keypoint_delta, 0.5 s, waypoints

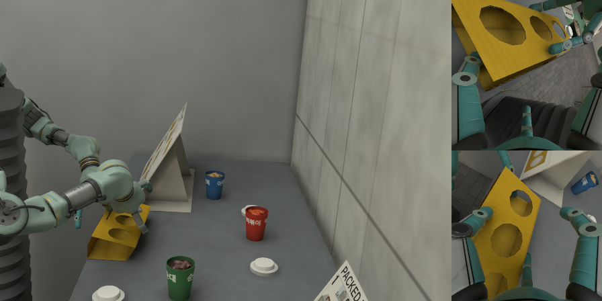R -216 603 1382, 9 64 76, 100 -6 -6, 122, tips 0 -69 147, 59 34 147, -60 36 146. L -321 646 1445, 37 57 -73, 11 -81 -58, 142, tips 0 109 129, 71 -41 146, -71 -41 147. Base. Camera 683, 2 29 96, 100 -6 0

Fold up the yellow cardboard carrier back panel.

R485502511511504500502494499t500501500i500500500m502496501 L501504501499500499493501496t500499501i498491499m501500500
